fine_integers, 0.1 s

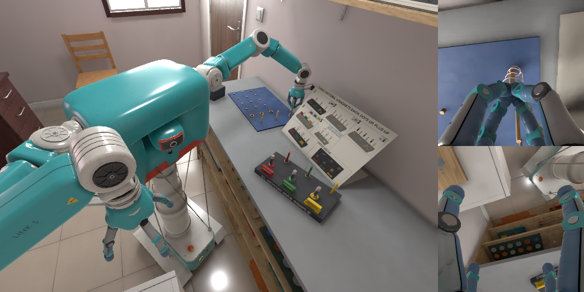R 339 -248 324, 0 0 -100, 0 100 0, 126, tips 0 -73 123, 72 0 123, 0 72 123, -72 0 123. L 249 773 88, 1 5 -100, 99 17 2, 0, tips 0 6 122, 4 0 121, 0 -4 121, -7 0 122. Base. Camera 577 -288 745, -46 55 -70, 76 65 2
33874,-24757,32436,-5,-31393,5,12610,0,-7258,12321,7242,0,12326,0,7239,12327,-7240,0,12327,24916,77254,8769,-20071,-23868,-665,0,0,621,12214,416,0,12141,0,-382,12057,-653,0,12222,0,0,0

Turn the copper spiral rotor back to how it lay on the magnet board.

33853,-24811,32436,-4,-31402,-5,12610,0,-7253,12323,7235,0,12329,0,7235,12329,-7235,0,12329,24914,77249,9050,-20071,-23869,-707,48,0,-15,11851,-473,0,11575,0,304,11665,346,0,11648,-2,5,-1
